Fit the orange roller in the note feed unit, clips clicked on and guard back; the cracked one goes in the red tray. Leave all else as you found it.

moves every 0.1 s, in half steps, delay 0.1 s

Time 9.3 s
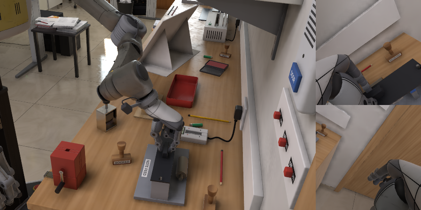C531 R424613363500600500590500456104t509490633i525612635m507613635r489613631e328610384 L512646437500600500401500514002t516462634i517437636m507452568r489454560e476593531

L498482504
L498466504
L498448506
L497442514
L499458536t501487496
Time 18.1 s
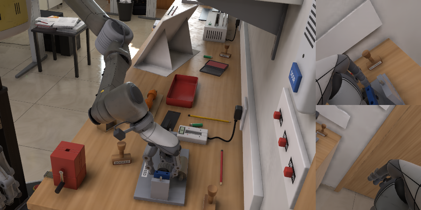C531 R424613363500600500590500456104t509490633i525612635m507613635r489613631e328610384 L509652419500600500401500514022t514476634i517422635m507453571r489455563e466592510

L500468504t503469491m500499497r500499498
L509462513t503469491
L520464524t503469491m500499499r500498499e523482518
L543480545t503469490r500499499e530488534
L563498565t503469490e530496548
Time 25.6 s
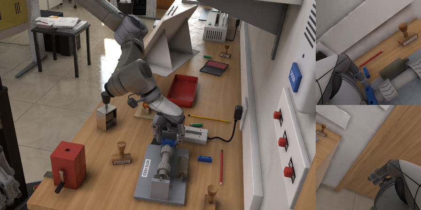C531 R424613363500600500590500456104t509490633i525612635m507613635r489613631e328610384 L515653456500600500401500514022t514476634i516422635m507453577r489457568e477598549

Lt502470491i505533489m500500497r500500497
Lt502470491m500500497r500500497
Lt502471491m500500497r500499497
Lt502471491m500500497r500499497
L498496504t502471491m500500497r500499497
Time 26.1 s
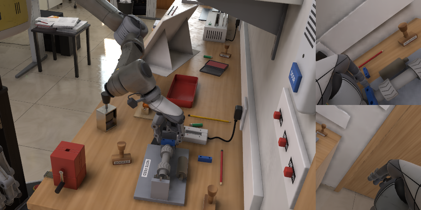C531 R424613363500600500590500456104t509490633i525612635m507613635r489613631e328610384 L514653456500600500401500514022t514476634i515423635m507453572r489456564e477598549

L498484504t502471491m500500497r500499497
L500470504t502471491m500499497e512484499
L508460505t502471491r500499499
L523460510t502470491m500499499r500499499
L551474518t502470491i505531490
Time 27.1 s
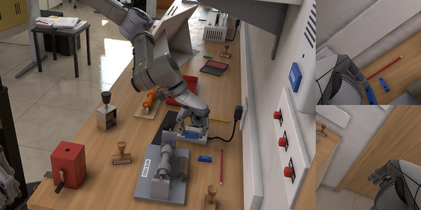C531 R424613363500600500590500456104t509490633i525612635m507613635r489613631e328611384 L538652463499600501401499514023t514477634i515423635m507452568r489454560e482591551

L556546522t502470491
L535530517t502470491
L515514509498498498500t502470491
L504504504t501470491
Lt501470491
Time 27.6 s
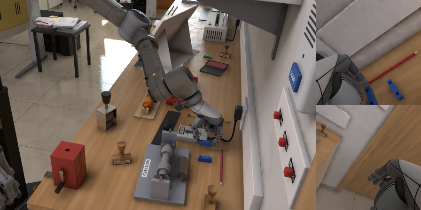C531 R424613363500600500590500456104t509490633i525612635m507613635r489613631e328610384 L547660466500600500401500513023t514477634i515423635m507452568r489454560e481593548

Lt501470491
L500500504t501472492i505530491
L500506504t500475493i504527492
L500514504498502500500t500478494i504524493
L500522502t500480495i504523494
L500526502496502500500t500481496i504521495
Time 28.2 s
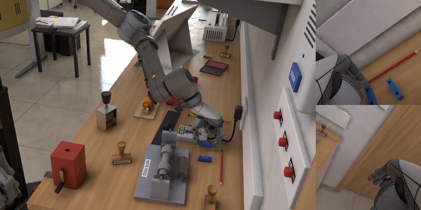C531 R424613363500600500590500456104t509490633i525612635m507613635r489613631e328610384 L547662466500600499401500514023t514477634i515423635m507452568r489454560e480594548

L498522502t499481496i503520495
L498516504t500486497i502515496
L498508504t500495499i500505499
Lt500499500i500499500
Lt500500499
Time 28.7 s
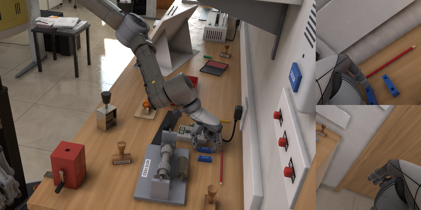C531 R424613363500600500590500456104t509490633i525612635m507613635r489613631e328610384 L547667466500600498401500514025t514479634i516423635m507452568r489454560e478596547

Lt500500499i500499500
Lt500501500i500499500
Lt500502500i500497500
Lt499506501i500493500m500501504r500501503
Lt499504501i500494500m500501506r500502506
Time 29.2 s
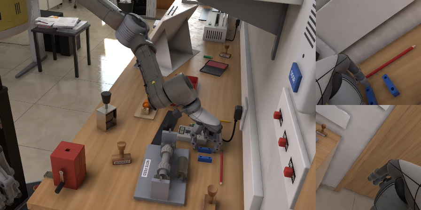C531 R424613363500600500590500456104t509490633i525612635m507613635r489613631e328610384 L547667466500600498401500514031t513482634i516418636m507452569r489454561e478596547

Li500497500m500500506r500503507
Lt500499500m500500507r500502507
Lm500500506
Lr500500503
hold
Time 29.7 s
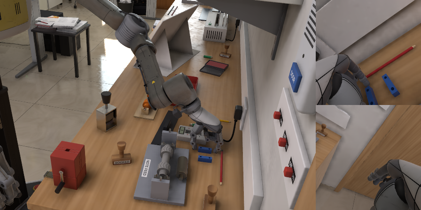C531 R424613363500600500590500456104t509490633i525612635m507613635r489613631e328610384 L547667466500600498401500514034t513484634i516415636m507453579r489457570e478596547

hold
L498484502m499500501
L496470502t500499500i500502500r500500501
L486456495t501496500i500505500
L469448484i500505500e512480501
L448442470t501496500i500505500
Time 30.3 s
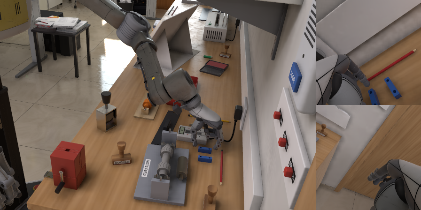C531 R424613363500600500590500456104t509490633i525612635m507613635r489613631e328610384 L546662465500600498401501514031t513483634i516417636m506453580r489457571e479595549

L433442461502500500500t501497500i500505500
L421452452t501497500
L416462448t501497500
L412472445502500502500i500504499r500500499e491502455
L412476445t500492499i500510498m500500498r500499498e490500451
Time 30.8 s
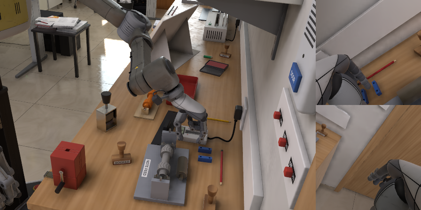C531 R424613363500600500590500456104t509490633i525612635m507613635r489613631e328610384 L527648453501600498401501514023t514477634i517423636m506453580r489457572e479593544

L414480447t500499500i499500500m501500500r500499500e486504447
L419482452502500500500m500500501r500500501e484506449
L437484463
L458488477502500500500
L481494491
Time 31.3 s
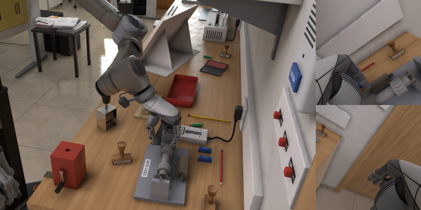C531 R424613363500600500590500456104t509490633i525612635m507613635r489613631e328611384 L508644441501600499401501514020t514475634i516424635m506453580r489457571e476595534

L494498500
hold
hold
L504504500
L512512495
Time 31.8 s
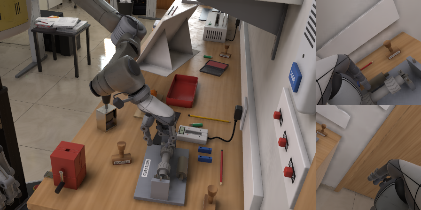C531 R424613363500600500590500456104t509490633i525612635m507613635r489613631e328611384 L507644440500600500401500514021t514475634i516424635m506453581r489457571e476595533

L523524492
L527534488
L519540493
L508540499
L500532504
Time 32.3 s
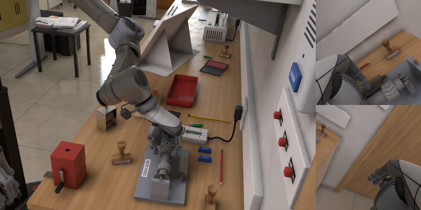C531 R424613363500600500590500456104t509490633i525612635m507613635r489613631e328611384 L512652437500600500401500514021t514475634i516424635m506453581r489457571e473596530

L498520504
L500510504
hold
hold
Lt500498500i500502500
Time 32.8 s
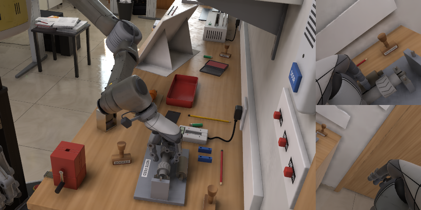C531 R424613363500600500590500456104t509490633i525612635m507613635r489613631e328611384 L512656437500600500401500514021t514475634i516424635m506453581r489457571e472598530

Lt501495500i500506500
Lt501492500i500509500
Lt501490500i500506500
Lt501497500i501506500
Lt500497500i500501499
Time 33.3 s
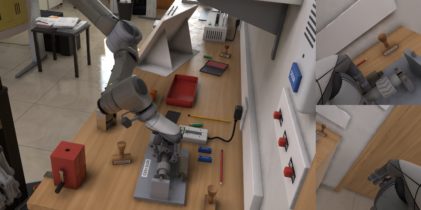C531 R424613363500600500590500456104t509490633i525612635m507613635r489613631e328611384 L512656437500600500401500514009t516467634i516431636m506453580r489457571e472598530

Lt500497499i501506498m500500499r500500499
Lt500491498i501511497m500500497r500500497
Lt501486496i502514496
Lt501487496m500500496r500500497
Lt501485496i502514496m500500497r500500497
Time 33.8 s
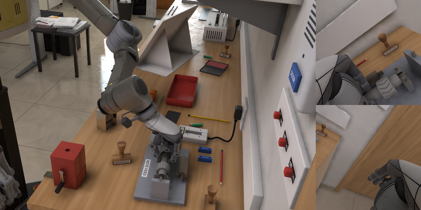C531 R424613363500600500590500456104t509490633i525612635m507613635r489613631e328611384 L512656437500600500401500514007t516466634i517434635m507453578r489457569e472598530

Lt501486496m500500497r500500497
Lt501486496m500500497r500500497
L498494502t501486496m500500497r500499497
L498482502t501486496m500500497r500499497e506488496
L498466504t501486496m500500497r500499497e512480499
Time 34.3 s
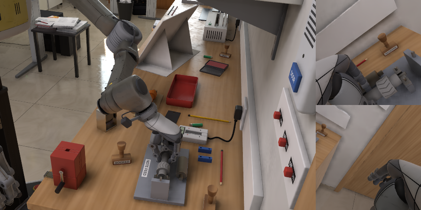C531 R424613363500600500590500456104t509490633i525612635m507613635r489613631e328611384 L512656437500600500401500514007t516466634i517434636m507453573r489456564e472598530

L500440506t501486496m500500497
L501424514t501486496m500500497r500499498
L504430532t501486496m500499497
L508450557500502502500t501486496r500498499
L514472585t501486496e526494578
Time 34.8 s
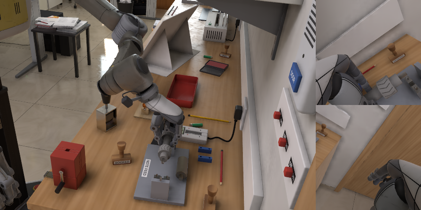C531 R424613363500600500590500456104t509490633i525612635m507613635r489613631e328610384 L513640443501600499401501514007t516466634i517434636m507452568r489454560e478592537

L518490606t501486496e523498596
L519498616t501486496e516500604
L519498616502502500500t501486496e508498605
L519498616t501486496e504494607
L520500614t501486496e498490606
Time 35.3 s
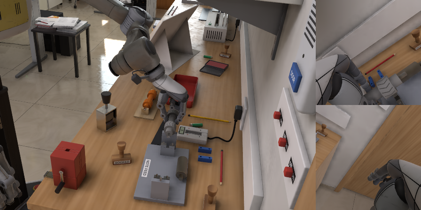C531 R424613363500600500590500456104t509490633i525612635m507613635r489613631e328610384 L518639471501600500401501516007t516466634i517434636m507451568r489453560e482592564

L520502614t501486496e494488606
L519504616t501486496e488484605
L518508614500502502500t501486496e482484603
L520512614t501486496e478478601
L518516614500502500500t501486496e475476596
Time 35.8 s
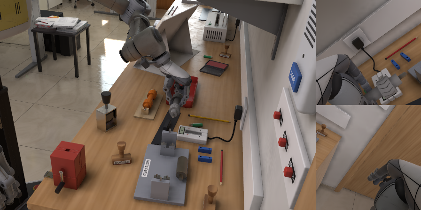C531 R424613364500600500590500456104t509490633i525612635m507613635r489613631e328610384 L523641500500600500401500517007t516466634i517434636m507451568r489453560e478588592

L518516612t501486496e471474590
L518516612t501486496e467472586
L518516612t501486496e466466582
L520516612500502500500
L520516612
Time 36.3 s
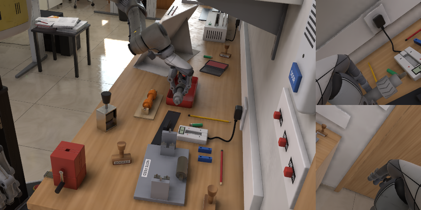C531 R424613364500600500590500456104t509490633i525612635m507613635r489613631e328610384 L528646528500600500402500518007t516466634i517434636m507451568r489453560e469580615

L518516612
L516514609
L516516607e468460550
L516514602500502500500e473460542
L512510579e478472530
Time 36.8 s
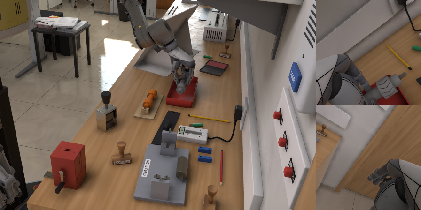C531 R424613364500600500590500456104t509490633i525612635m507613635r489613631e328611384 L532651556500600500402500519007t516466634i517434636m507451568r489453560e459569630

L508506553e487482517
L502502526
hold
L498496500
hold
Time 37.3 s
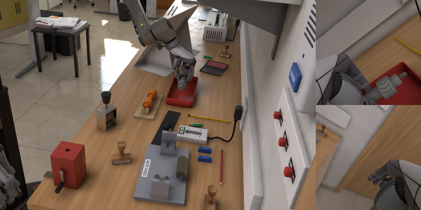C531 R425613364500600500590500456104t509490633i525612635m507613635r489613631e328610384 L534652563500600499402500519007t516466634i517434636m507451568r489453560e457567633

hold
hold
L496498498
hold
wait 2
L498510498500502500500
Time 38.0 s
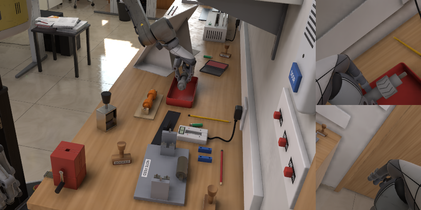C531 R425613364500600500590500456104t509490633i525612635m507613635r489613631e328610384 L534652563500600500402500519007t516466634i517434636m507451568r489453560e457567633

L500526498500504500500
L502544496500506500500
L504550496500506498500
L502542498500506498500
L498528500t501489497i501510497
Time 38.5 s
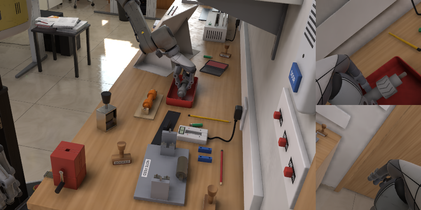C531 R425613364500600500590500456104t509490633i525612635m507613635r489613631e328610384 L535662562500600500403500524007t516466634i517434636m507451568r489453560e457575630

L496512500t500496499i500503499
Lt500501500i500499500
hold
Lt500501500
Lt500501500i500499500
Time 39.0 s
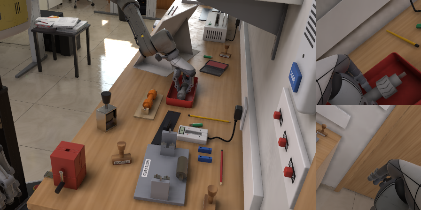C531 R424613364500600500590500456104t509490633i525612635m507613635r489613631e328610384 L534664562500600500403500524010t516468634i517432636m507451568r489453560e457576630

Lt500503500i500497500
Lt499507500i500493500m500501503r500501503
Lt499508500i500492500m500500505r500503506
Lt499505500m500501508r500503507
Lt500501500i500498500m500501508r500502507
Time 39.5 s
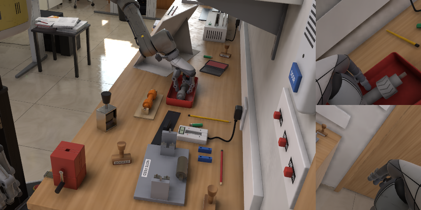C531 R424613364500600500590500456104t509490633i525612635m507613635r489613631e328610384 L534664562500600500403500524021t514475634i517424636m507452572r489455565e457576630

Lm500500506
Lm500500503r500500503
Lm500500502
Lr500500501
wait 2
L498484500
L498468500
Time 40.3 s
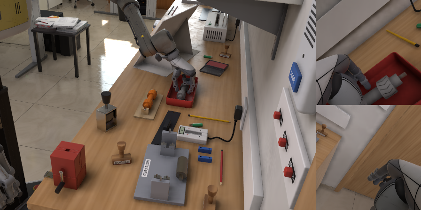C531 R424613364500600500590500456104t509490633i525612635m507613635r489613631e328610384 L534664562500600500403500524021t514475634i517423636m507453580r489457571e457576630

L498446502
L494434500
L481438493
L461454485e499464512
L434468475
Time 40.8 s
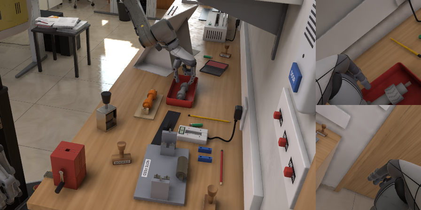C531 R424613364500600500590500456104t509490633i525612635m507613635r489613631e328610384 L532651561501600500403501524021t514475634i517423636m507453580r489457571e456566634

L414474469500498502500
L402476465
L401476462
L401476462
L401478462
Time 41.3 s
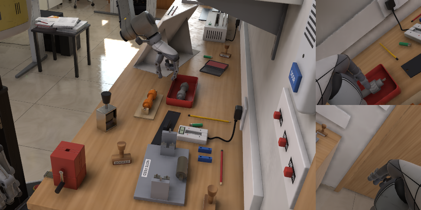C531 R424613364500600500590500456104t509490633i525612635m507613635r489613631e328611384 L512644554500600500403500523021t514475634i517423636m507453580r489457571e453564637

L404480465500498500500
L410480467e498524494
L430484475
L453488482
L477496492
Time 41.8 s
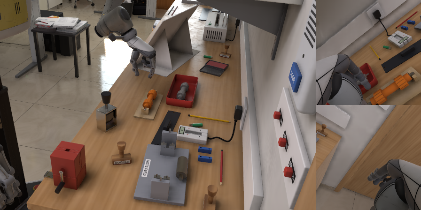C531 R424613364500600500590500456104t509490633i525612635m507613635r489613631e328610384 L489639545501600499402501522021t514475634i517423636m507453580r489457571e451569637

L492498497502500502500
L498500500
hold
hold
hold
